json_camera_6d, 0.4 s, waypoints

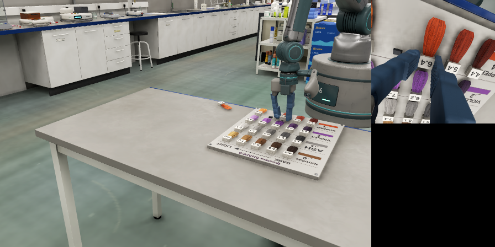R 391 -25 1206, 7 94 33, 84 12 -53, 25. Base. Camera 478, 0 -92 -39
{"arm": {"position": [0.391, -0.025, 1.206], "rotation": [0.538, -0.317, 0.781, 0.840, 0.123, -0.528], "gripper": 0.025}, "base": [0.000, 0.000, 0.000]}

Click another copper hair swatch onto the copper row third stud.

{"arm": {"position": [0.390, -0.013, 1.210], "rotation": [0.537, -0.316, 0.782, 0.841, 0.123, -0.527], "gripper": 0.000}, "base": [0.000, 0.000, 0.000]}
